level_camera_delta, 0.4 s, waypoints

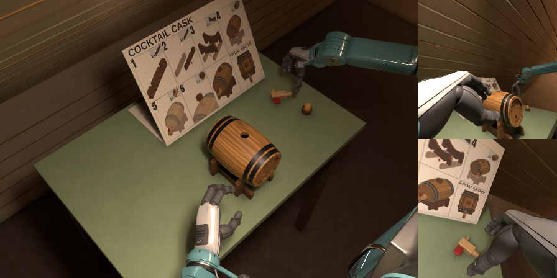R 253 857 886, -17 98 -4, -24 -1 97, 75, tips 15 -6 125, 21 84 126, 4 85 125. L 57 782 417, 54 46 70, 36 62 -70, 41, tips 15 -19 125, 21 -75 125, 4 -75 126. Base. Camera 1705, 1 80 60, 100 -1 0

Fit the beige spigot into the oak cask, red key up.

R495526500500502500475t500518500i500492500m500491500 L508492504509491468501t500500500m500500500 B500500500
